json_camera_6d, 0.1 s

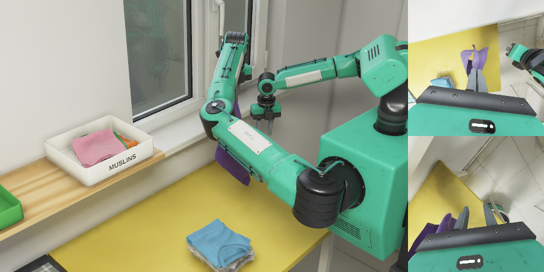R 237 -14 1989, 0 87 49, 98 -10 18, 34. L 106 -132 1799, -1 87 49, 91 -19 36, 2. Base. Camera 1907, 0 -87 -49
{"right": {"position": [0.237, -0.014, 1.989], "rotation": [-0.206, -0.477, 0.854, 0.978, -0.103, 0.179], "gripper": 0.034}, "left": {"position": [0.106, -0.132, 1.799], "rotation": [-0.408, -0.452, 0.793, 0.913, -0.188, 0.362], "gripper": 0.002}, "base": [0.000, 0.000, 0.000]}

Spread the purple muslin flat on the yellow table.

{"right": {"position": [0.237, -0.014, 1.989], "rotation": [-0.206, -0.477, 0.854, 0.978, -0.103, 0.179], "gripper": 0.034}, "left": {"position": [0.108, -0.119, 1.806], "rotation": [-0.408, -0.451, 0.794, 0.913, -0.188, 0.362], "gripper": 0.004}, "base": [0.000, 0.000, 0.000]}
